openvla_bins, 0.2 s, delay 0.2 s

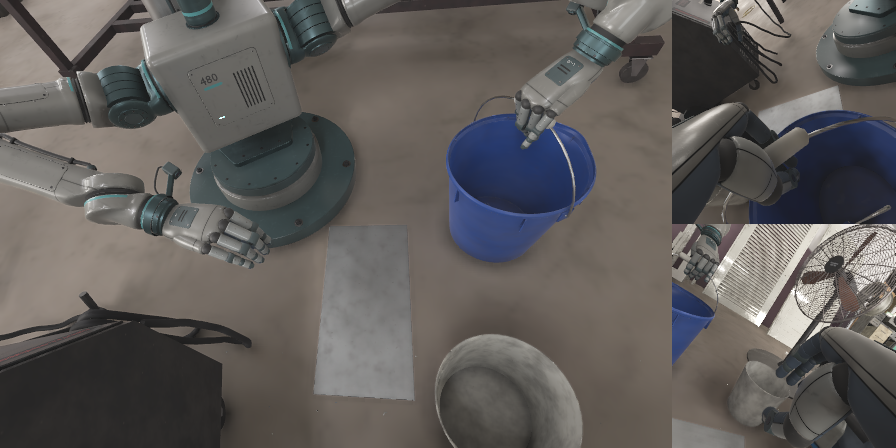R -132 32 571, 67 48 57, 69 -10 -72, 36, tips 15 22 122, 21 73 123, 4 73 123, -12 74 120, -28 76 107. L 346 -179 630, 18 49 86, 90 -43 6, 0, tips 15 -40 122, 21 -53 120, 4 -51 123, -12 -51 120, -28 -89 104. Camera 833, -15 -54 -83

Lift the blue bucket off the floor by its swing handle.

128 128 128 128 128 128 98 128 128 128 128 128 128 128 128 128 128 128 128 128 128 128 126 126 125 128 128 128 0 130 116 121 127 136 124 128 132 126 128 128 128 128 129 128
